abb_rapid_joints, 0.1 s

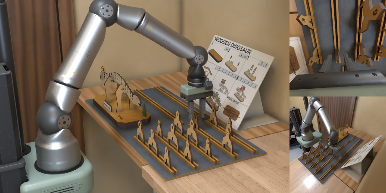R joints -19 30 -29 100 17 55 71, 555 -26 69, 0 0 -100, -100 -3 0, 34. Torso joints 514. Base. Camera -283 -1441 750, 38 86 -34, 91 -42 -3
MoveAbsJ [-19.2,29.5,-29.4,99.8,17.3,55.4,71.4], vmax, fine, tool0;
g_MoveTo 34.3;
Set_torso [514.1];
Set_base [0.0,0.0,0.0];

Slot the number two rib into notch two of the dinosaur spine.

MoveAbsJ [-19.5,29.7,-29.8,99.9,17.7,55.3,73.0], vmax, fine, tool0;
Set_base [0.1,-0.1,0.0];
